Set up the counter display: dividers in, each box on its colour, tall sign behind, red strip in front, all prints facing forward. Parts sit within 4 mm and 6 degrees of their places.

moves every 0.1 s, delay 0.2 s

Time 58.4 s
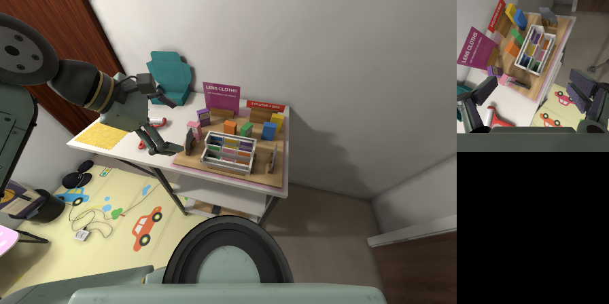C552 R466566323550579536516532407120e411571232

hold
B499497500
B496491500
B491482500
B487473500
B484467500
B483465500
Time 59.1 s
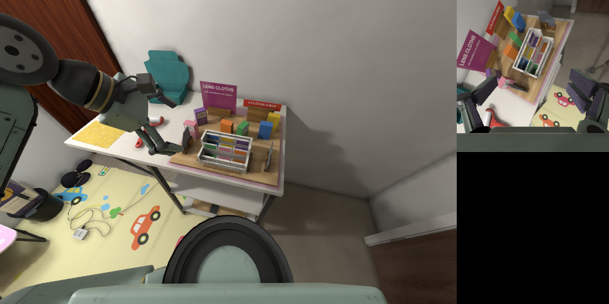C552 R467566323550579536516532407120e410571232

B483465500
B485468500
B488473500
B491481500
B495490500
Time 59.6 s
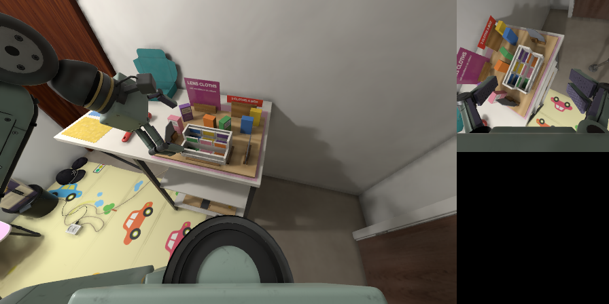C552 R466566323550579536516532407120e411571232

hold
hold
hold
hold
hold
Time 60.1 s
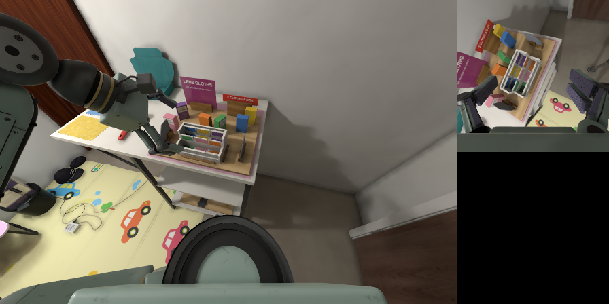C552 R466566323550579536516532407120e411571232

hold
R496503504499496499460
R491507510498491498460
R482513519496484497460
R475518527495478495460
R472520531495474493460
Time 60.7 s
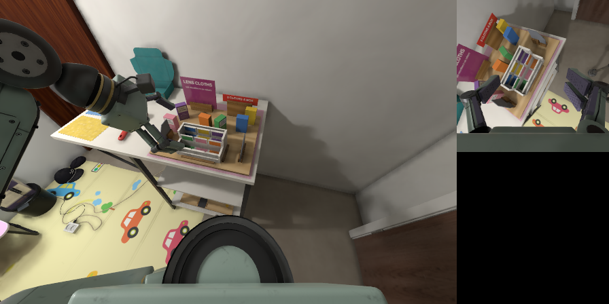C552 R462570327547579540530528409105e411571231

R470522533495472492460
R468523534496470492460
R468523534497470492460
R468522533498471492460e501492500
R469521533499471491462
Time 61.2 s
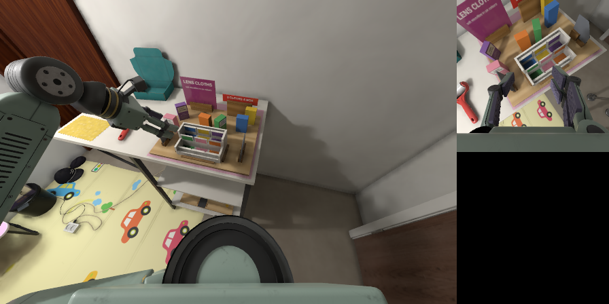C552 R446581345534577554574513434060e411570230

R472519529500474492500
R476517525500478494500
R483511518501484496500
R490506511501490497500
R496503504501495499500
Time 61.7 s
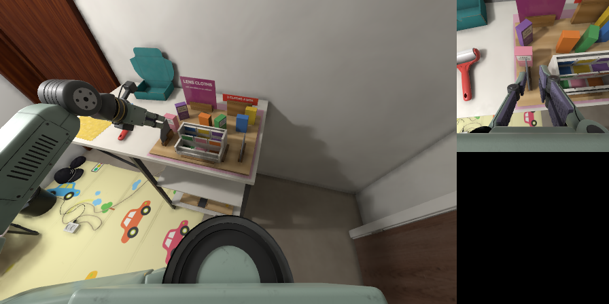C552 R433590358520575563595502469022e411567232

R499501501
hold
hold
R501504501
R501509502
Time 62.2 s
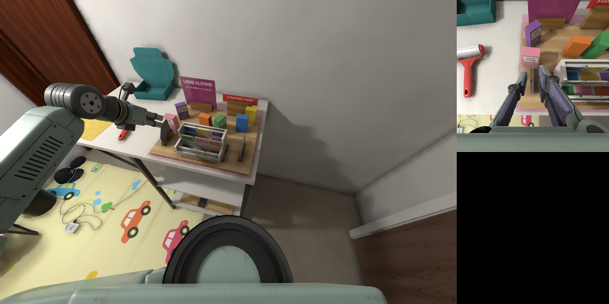C552 R432592360517574566597500475022e411566232

R502515503
R503520504
R503521506
R502519506
R502514505
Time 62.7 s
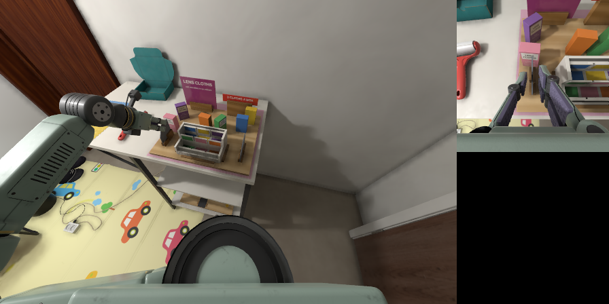C552 R433599362517574566597500475022e411569233

R501508503
R500504501
hold
hold
R500500500500500500478
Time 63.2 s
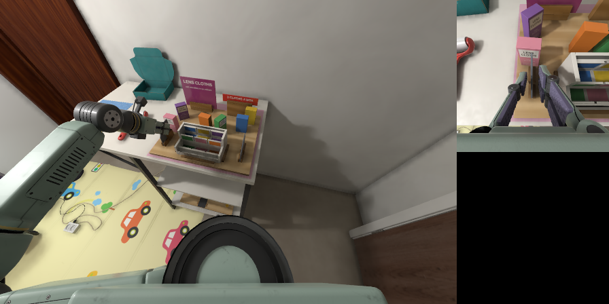C552 R433604364517574566597500475022e410572235

hold
hold
hold
hold
hold
hold
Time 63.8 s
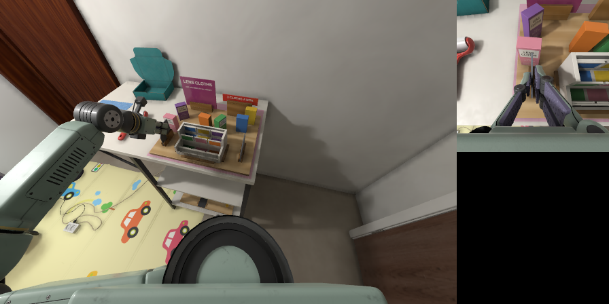C552 R433604364517574566597500475003e410572235

hold
hold
hold
R501495500
R501490500
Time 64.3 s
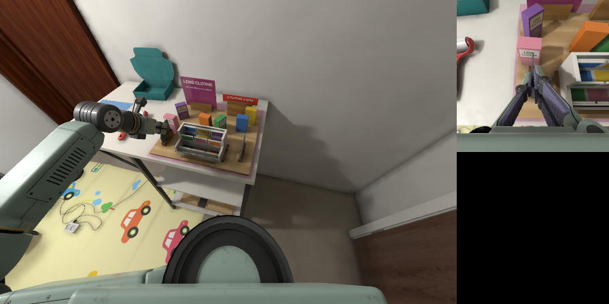C552 R433604364517574566597501475002e410572235

R501482500
R502475499
R506468498
R509464497
R516463494
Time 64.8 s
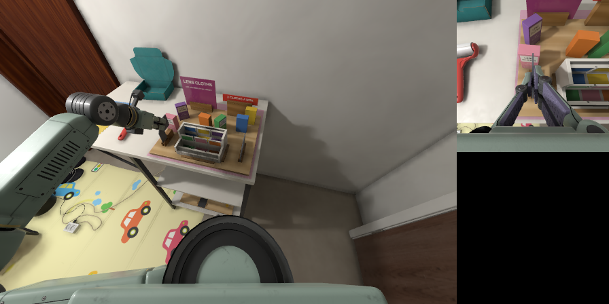C552 R434597364517574566597500475002e411568235

R522462492
R528465490
R532469489500501499500
R533477488
R533485488
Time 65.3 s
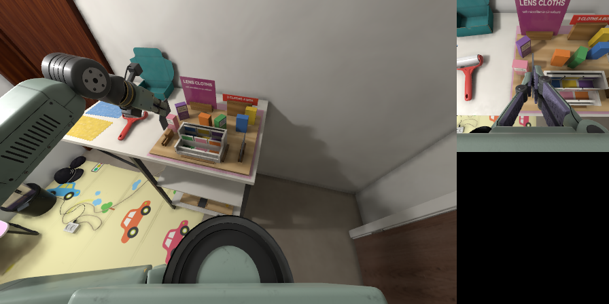C552 R443577360516574566597501475002e413556235

R530497489
R527507490
R521518492
R515526494
R510533496
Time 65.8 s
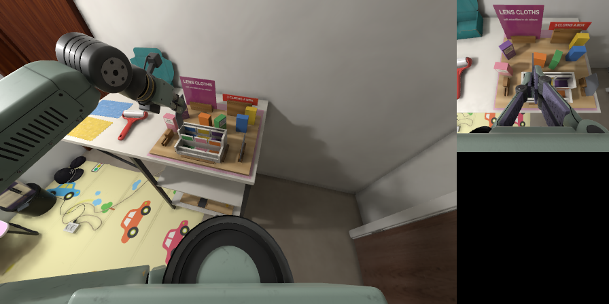C552 R460572354517574566597500475002e415550233

R505535498
R502530499
R500521500
R500510500
hold
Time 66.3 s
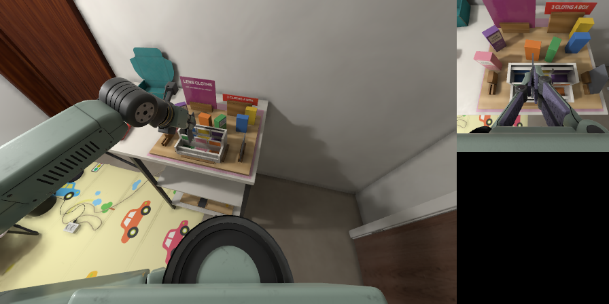C552 R465589352518573566597500474002e414555231

hold
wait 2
R499501500
R499501501
R499503502
R499504502500499500500
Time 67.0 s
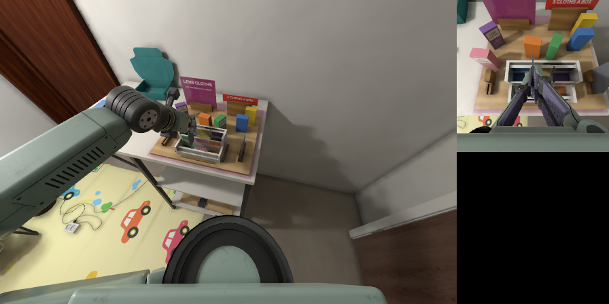C552 R465591352518574565597500474002e414555232

R499504501
R500504500
R500505500
R500506500
R500507500
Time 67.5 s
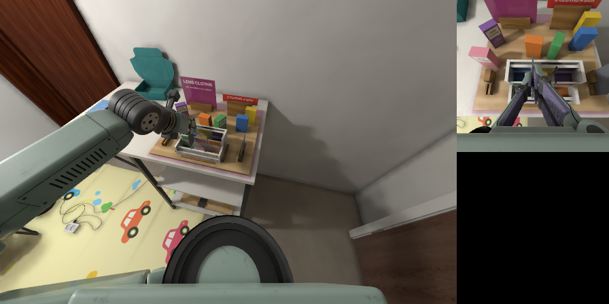C552 R465593353517573566597500475002e413555232

R500506500
R500505500
R500503500
R500502500
hold
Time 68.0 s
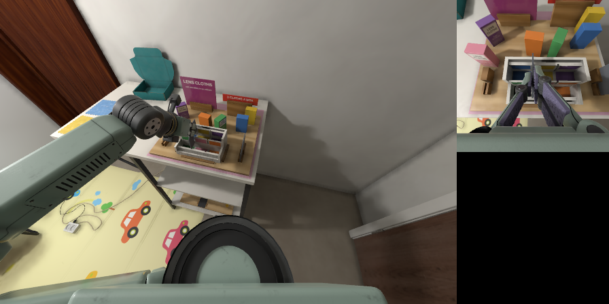C552 R465596353517573566597500475002e413556232

R500500500
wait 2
R500501500
R500503500
R500505500
R500507500
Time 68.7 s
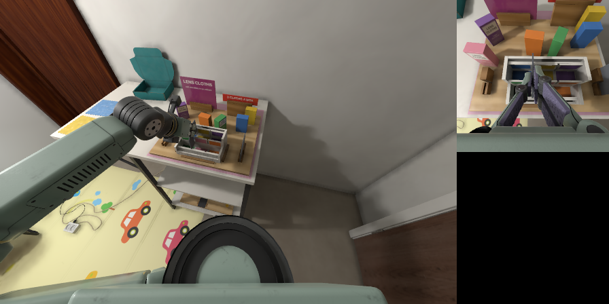C552 R465597353517574566597500475002e413557232

R500509500
R500510500
R500508500
R500505500
R500503500
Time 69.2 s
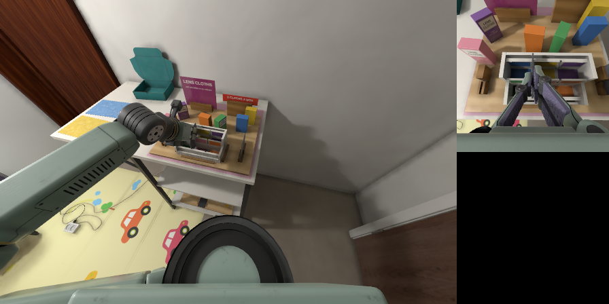C552 R465601353517573566597500475002e413558232

hold
hold
R500500500500500500512
hold
hold
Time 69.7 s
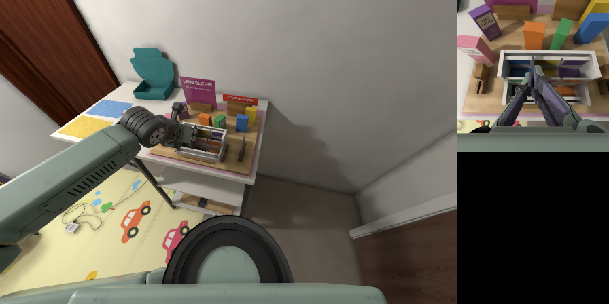C552 R465602353517573566597500475002e413559232

hold
hold
hold
R500499500
R500494499
R499488498e503491497
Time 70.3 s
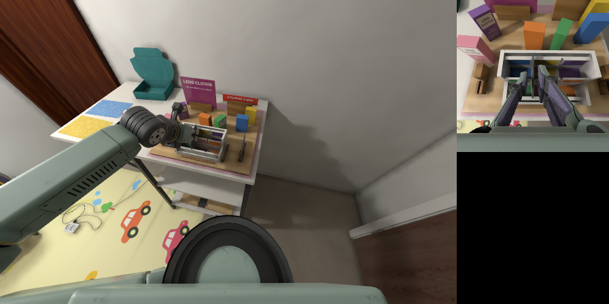C552 R465602353517573566597500475018e413559232

R499477497
R500467496
R504464495499500500500
R509467495498500501504
R519474495496500501500
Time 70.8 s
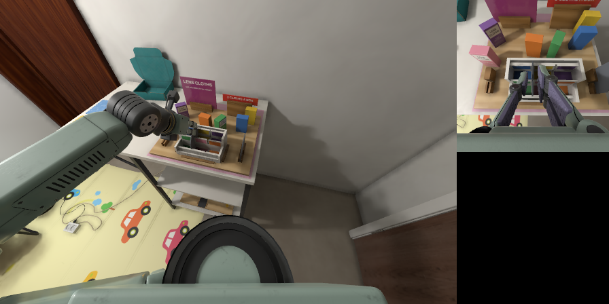C552 R465591351517573566597500475018e414555230

R530482494495501501500
R541491493493500502500e501484533
R549497492491500503500e497495551
R552500493490500503500e498500564
R551501493490500502500e505498567
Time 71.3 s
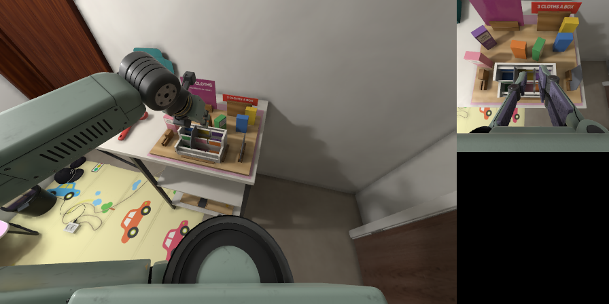C552 R480581348514580558597500475022e416544239

R549502493491500502500e511496564
R547505493492500502500e516501566
R537511495493500502500e514506555
R527516497495500501500e513502536
R517522498497500500500
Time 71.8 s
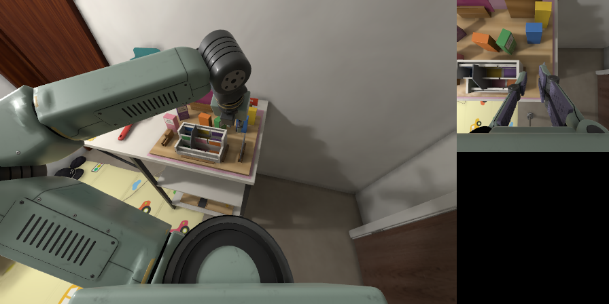C552 R506582344510589544597501475022e420543273

R508526498
R502521499500501500500
R500514500
R500507500
hold
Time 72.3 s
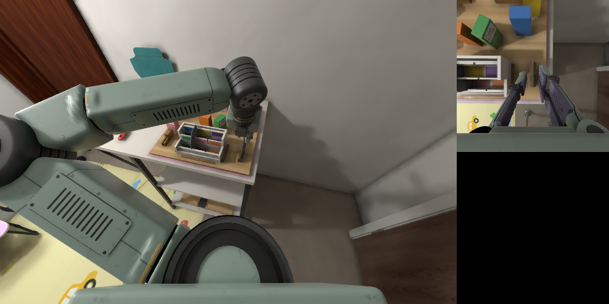C552 R513593343509591540597501475022e423545284

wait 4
R499500501
hold
hold
hold
R500502500
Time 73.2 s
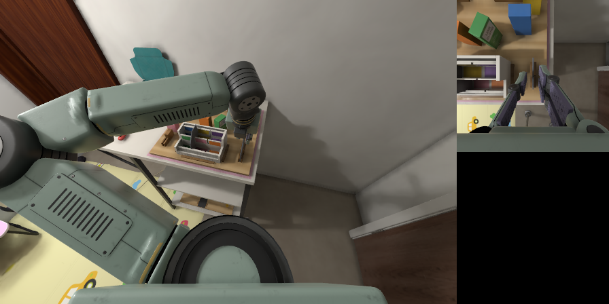C552 R512594343510591541597501475022e423546284

R500505501
R501510502
R501514502
R501516502500500499500
R501516503
R501512502
